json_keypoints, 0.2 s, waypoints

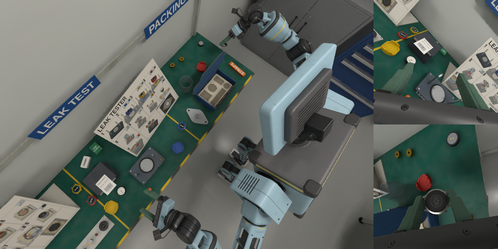R 659 -328 146, 33 45 -83, 6 -89 -45, 44. L 424 561 204, 89 23 -40, 40 -81 42, 78. Base. Camera 408 390 1003, 12 -23 -97, -77 -64 6
{"right": {"points": [619.3, -381.8, 245.8, 657.0, -299.7, 160.5, 660.8, -356.9, 131.4]}, "left": {"points": [317.7, 533.6, 252.5, 443.7, 521.1, 224.6, 404.3, 600.7, 183.2]}, "base": [0.0, 0.0, 0.000]}

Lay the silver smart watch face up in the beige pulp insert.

{"right": {"points": [610.0, -395.4, 264.1, 640.1, -304.2, 185.9, 640.0, -354.4, 151.2]}, "left": {"points": [326.7, 512.2, 203.4, 453.4, 487.7, 191.2, 426.4, 568.2, 142.3]}}
